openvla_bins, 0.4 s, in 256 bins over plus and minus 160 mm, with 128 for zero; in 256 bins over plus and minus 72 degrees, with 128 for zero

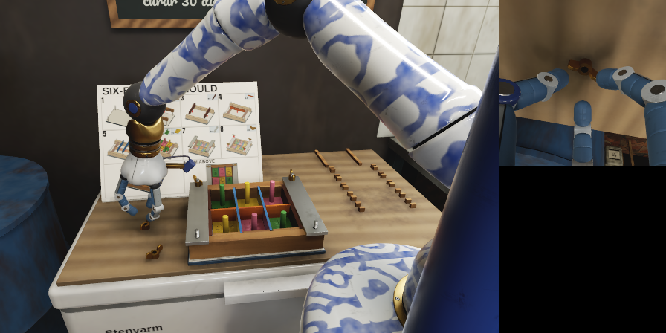R -233 94 727, -17 84 52, -26 47 -84, 30, tips 0 -23 147, 20 12 147, -20 11 146. Base. Camera 1336, 1 -89 -46

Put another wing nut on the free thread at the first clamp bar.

126 127 129 117 191 156 55 128 128 128 128 128 128 128 128 128 128 128 128
